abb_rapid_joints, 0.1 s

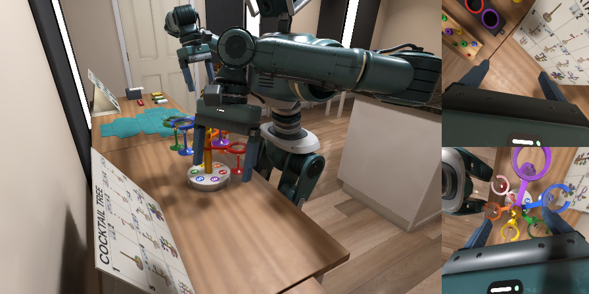R joints 117 27 -91 108 -54 81 -38, 339 -7 380, -13 24 -96, 87 49 0, 100. L joints 113 70 -100 102 -94 93 60, 474 405 322, 23 14 -96, 50 -86 0, 100. Torso joints 468. Base. Camera 644 764 566, -38 -80 -46, -90 44 -2
T_ROB_R: MoveAbsJ [117.4,26.5,-91.1,107.8,-54.0,80.7,-37.8], vmax, fine, tool0;
T_ROB_R: g_MoveTo 100.1;
T_ROB_L: MoveAbsJ [112.6,70.3,-99.6,101.6,-93.7,92.7,60.3], vmax, fine, tool0;
T_ROB_L: g_MoveTo 99.9;
Set_torso [468.4];
Set_base [0.0,0.0,0.0];

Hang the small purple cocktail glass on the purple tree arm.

T_ROB_R: MoveAbsJ [117.7,37.9,-92.1,113.0,-53.6,84.0,-43.3], vmax, fine, tool0;
